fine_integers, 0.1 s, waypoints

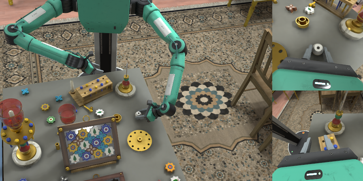R 442 -11 950, -38 67 -64, 87 50 1, 46. L 687 239 820, -26 -72 -64, -94 35 -1, 38. Base. Camera 1793 105 2298, -66 6 -75, 1 100 7
44237,-1121,94970,-11602,-20139,-5559,4557,68720,23942,82048,13396,-19297,6338,3822,0,0,0

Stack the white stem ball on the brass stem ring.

44206,-1084,94988,-11539,-20147,-5512,4557,68668,23915,83012,13501,-19312,6368,3022,-4,-7,-8
